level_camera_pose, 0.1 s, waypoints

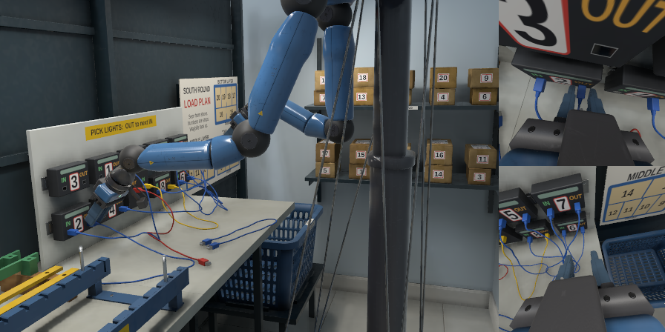R -96 247 1847, -67 71 23, 33 0 94, 34. L -445 387 1318, -60 78 21, 33 0 94, 26. Base. Camera 495, 0 19 98, 100 3 0
R476562712433571523533500594034 L389597580440578521533500594026 B500500500

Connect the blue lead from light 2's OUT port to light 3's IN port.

R476562712434572523533501594034 L390595579439577521533500594020
